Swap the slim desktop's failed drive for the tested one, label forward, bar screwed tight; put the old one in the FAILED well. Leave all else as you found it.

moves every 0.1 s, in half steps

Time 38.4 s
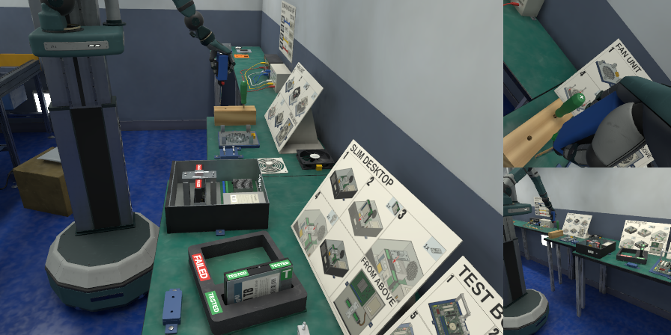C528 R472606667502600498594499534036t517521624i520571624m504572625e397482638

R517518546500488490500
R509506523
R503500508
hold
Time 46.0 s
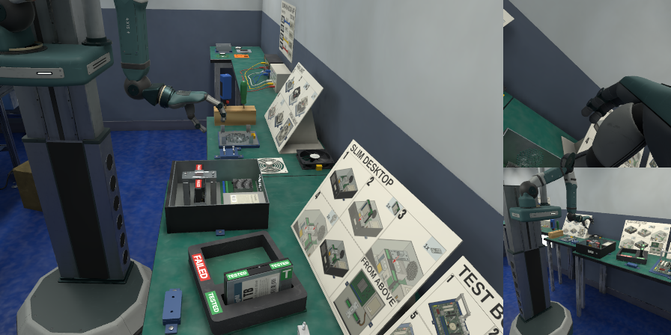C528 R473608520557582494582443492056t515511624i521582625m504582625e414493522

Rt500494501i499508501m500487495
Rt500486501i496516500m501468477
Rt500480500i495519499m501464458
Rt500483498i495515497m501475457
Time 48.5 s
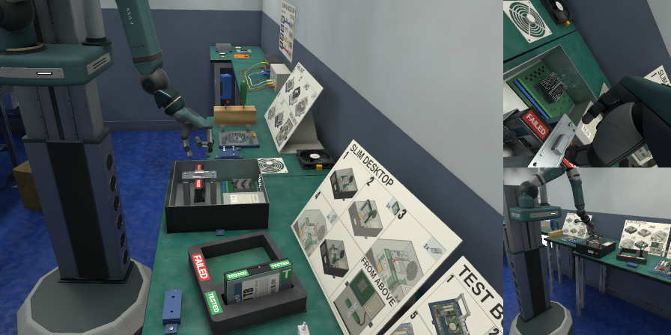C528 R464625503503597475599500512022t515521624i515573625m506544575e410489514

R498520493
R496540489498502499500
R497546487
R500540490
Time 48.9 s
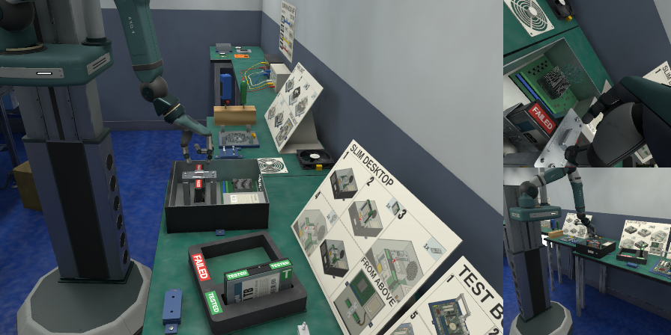C528 R464632501503597474599500511022t515521624i515573625m506544575e413494512

R499532492500502500500
R499526492
R499516494
hold
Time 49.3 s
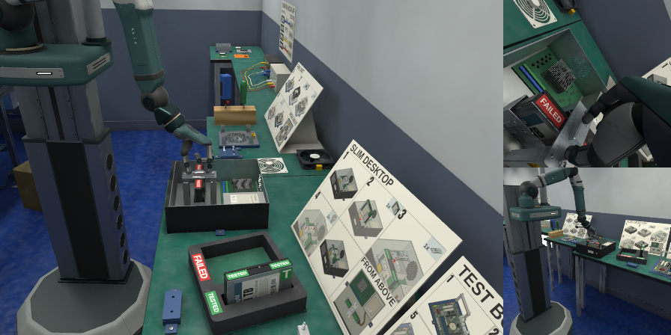C528 R464637499502597474600500510022t515521624i515573625m506544575e415499511

hold
hold
Rt500506500i500495500
hold
hold
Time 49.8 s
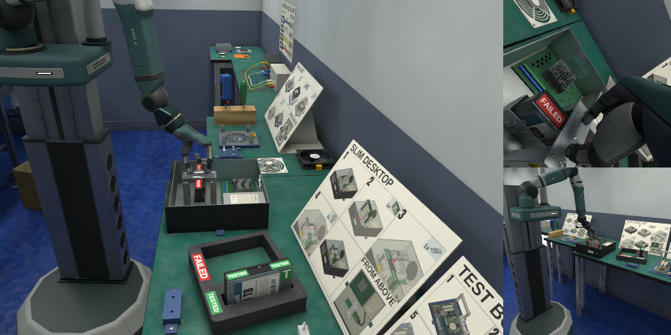C528 R464637499502597474600500510017t515525624i515570625m506543574e415499511

Rt500505500i500495500
Rt500504500i500495500
Rt500502500i499500500
Rt500505498i500495498m500500499
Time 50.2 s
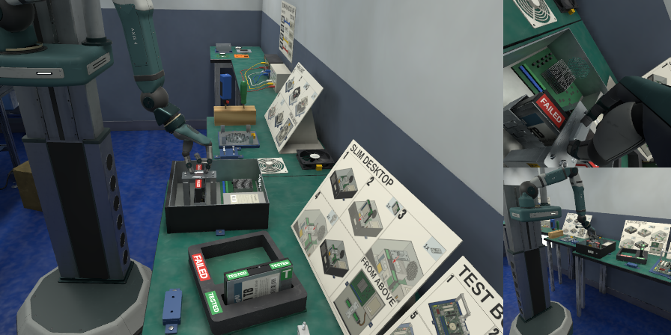C528 R464637499502597474600500510013t515527625i515568626m506543574e415499511

Rt501511497i502489497m500500497
Rt501515495i502484495
Ri502485496m500500497
R500492500t501515496i502485496m500500497
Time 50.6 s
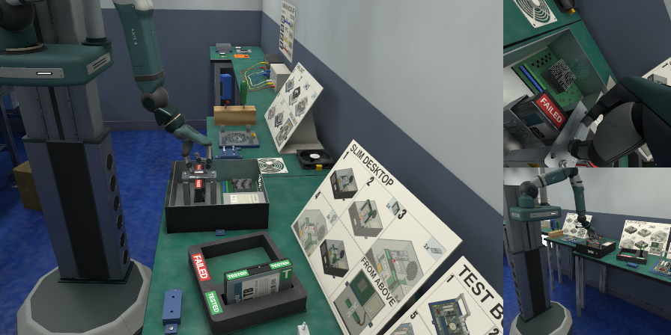C528 R464637499502597474600500510011t515529624i515566625m506544571e415499511

R500480500m500500497
R499466494501502498500m500500497
R499456486501504498500m500500497
R497462459500510500500
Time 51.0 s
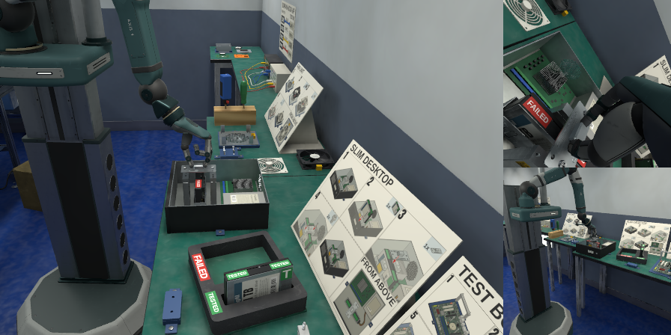C528 R464630498503597475600499508011t515529624i516566625m506544567e412494511

R498480423500516500500m500500497
R498494395500522500500
R497502384500524500500m500500497
R497502384500522500500
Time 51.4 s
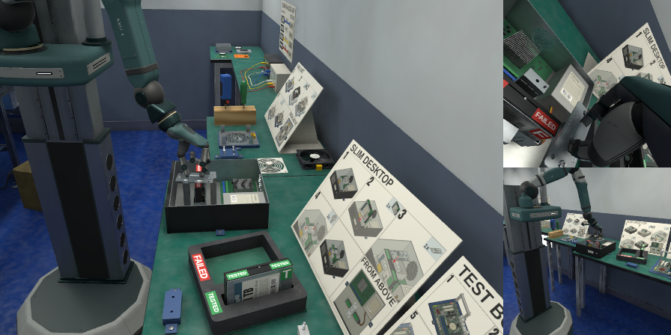C528 R464629477499597475600500493011t515529624i516566625m506544564e409494501

R495500385499522502500
R495502383500522500500m500501499
R495506383500520500500
R495510383498520499500
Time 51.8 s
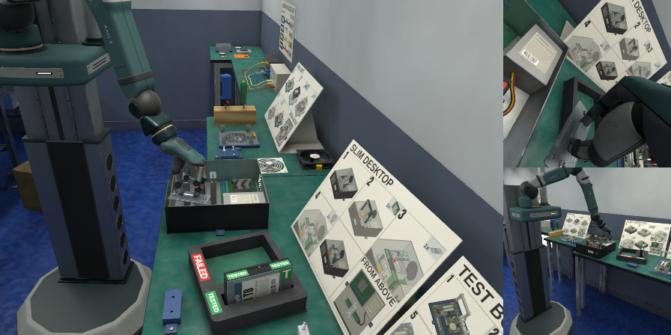C528 R463630454494597476598500478012t515529624i516566625m506545563e406497490

R494512384498518499500
R493518386498518499500
R494524387500516500500
R494532390500516500500
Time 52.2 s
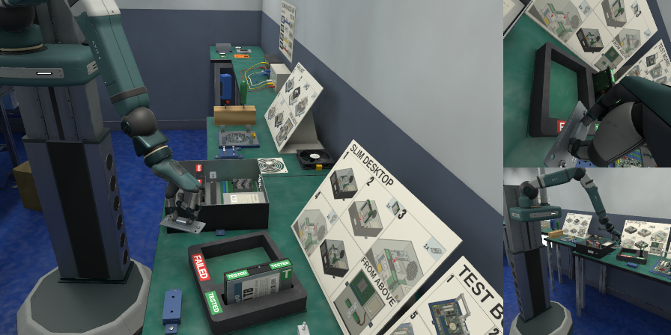C528 R462634431491597477594500466012t515529624i516566625m506545563e403506480

R496538394500514500500
R495546395498514499500
R495550398498512499500
R496554401498512499500
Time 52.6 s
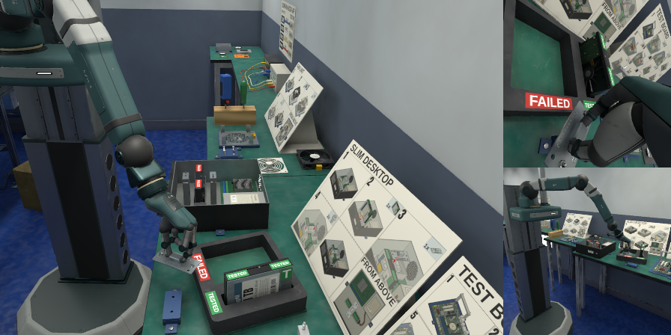C528 R461644410489597478590501457012t515529624i516566625m506545563e400521471

R498558408498510499500
R498556429498508499500
R497554459
R499544486
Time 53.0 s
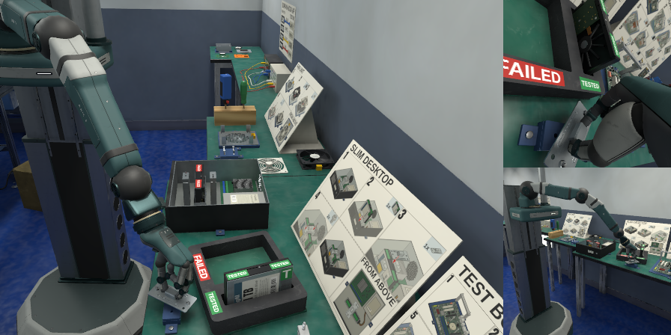C528 R461655398487597478588501452012t515529624i516566625m506545563e397541467

R500532497498500499500
R500516500
R500508500
hold
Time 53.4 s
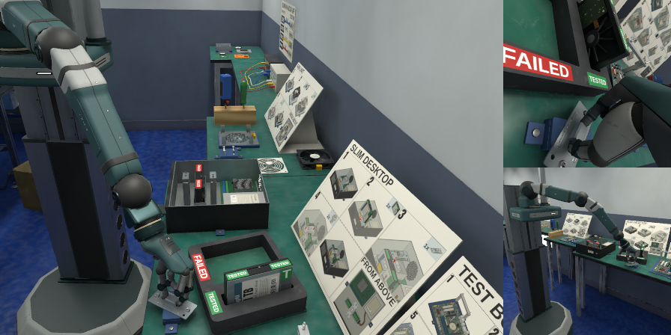C528 R461659398488597478588500452012t515529624i516566625m506545563e396547467

hold
hold
R502498501t501510498i501490498
Rt500502500i500498500
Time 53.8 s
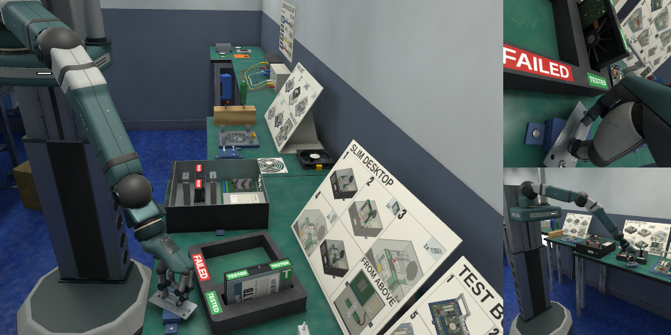C528 R461659398488597478588500452012t515528624i516566626m506545563e396547467

Rt500498500i500502500
R499496502t500496500i500503500
R501476506t500494500i500506500m500500501
R502454510501500498500t500494500i500506500m500499505
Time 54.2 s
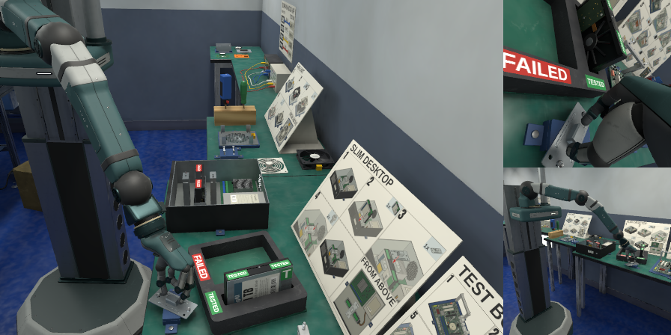C528 R461656398488597478588500452019t515524624i515571626m506545563e396544467

R499436514505510494500t500496500i500503500m500498507
R489434517512520489500m500499508
R483440515514526486500m500500506
R480452512517528485500m500501504
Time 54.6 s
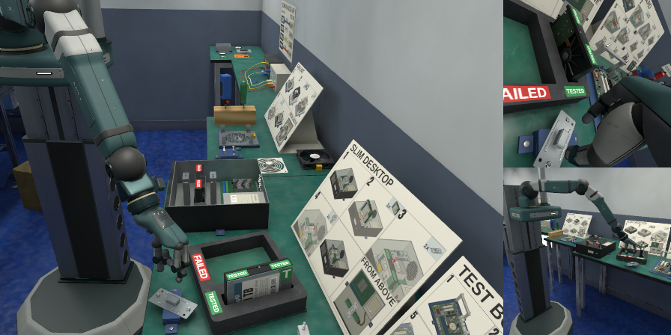C528 R459643402494599486581496441022t515521624i515573626m506543572e397528467

R478458511517530485500
R478460511517530485500
R478460511515530484500m500500501
R480462512515528484500
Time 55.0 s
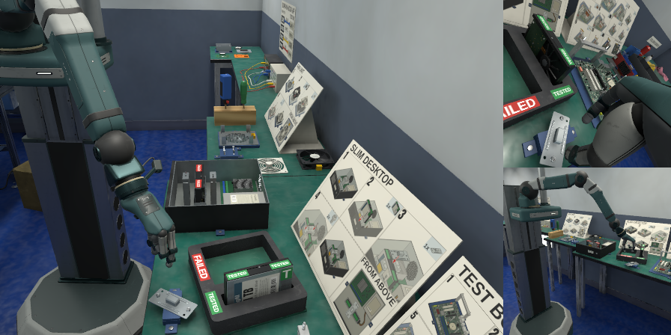C528 R456636404502600496568496426023t515521624i515573626m506544574e395517467

R480462512515528484500
R478462511517528485500
R478464511516528487500
R481468510513524487500
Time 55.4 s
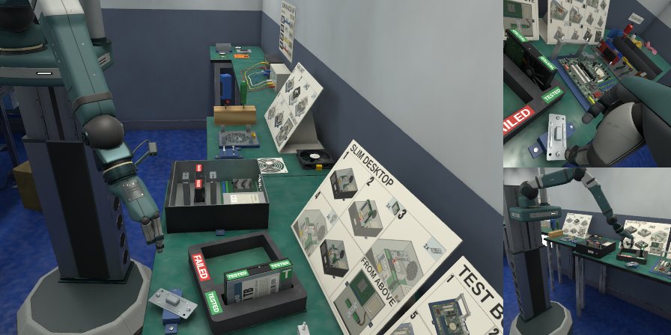C528 R452628408514599506549498413023t515521624i515573626m506544574e392508468

R487476507509518489500
R492484504505512494500
R496492502504506498500
hold
